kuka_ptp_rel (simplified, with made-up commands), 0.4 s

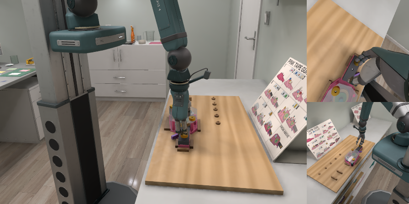R joints 13 59 103 18 74, 515 -69 104, -3 60 -80, 5 -80 -60, 55, tips 15 13 125, 24 85 125, 6 81 125. Torso joints 836. Base. Camera 771 -843 493, -41 84 -36, 90 43 -3

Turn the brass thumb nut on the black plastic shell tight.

PTP_REL {A1 -0.05, A2 1.31, A3 -3.96, A4 2.72, A5 -51.12}
GRIP(52.5)
SET_index({index_x -0.1, index_y -1.4, index_z 0.1})
